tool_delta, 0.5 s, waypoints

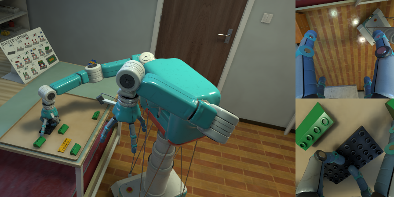R -420 927 1012, 0 100 -1, -99 0 14, 14, tips 0 -9 113, 96 0 109, 0 19 113, -82 0 119. L -4 523 565, 0 100 -1, -47 0 88, 126, tips 0 73 123, 73 0 123, 0 -73 123, -73 0 123. Base. Camera 1702, 8 55 83, 99 -14 0

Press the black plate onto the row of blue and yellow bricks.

R491500462500499500486t500508494i491500508m500487492r506500503 L500500500 B500500500
